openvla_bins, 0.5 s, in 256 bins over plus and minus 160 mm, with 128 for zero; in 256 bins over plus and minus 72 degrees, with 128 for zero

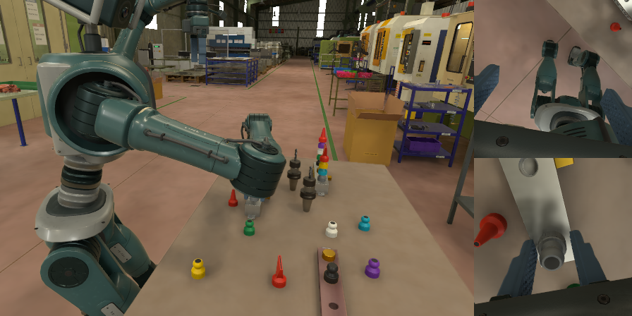R 51 108 905, -3 94 33, 97 10 -22, 37. L -123 -311 986, -2 94 34, 31 33 -89, 110. Base. Camera 457, 2 -94 -34

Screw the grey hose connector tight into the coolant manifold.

128 128 128 130 28 93 85 128 128 128 128 128 128 255 128 128 128
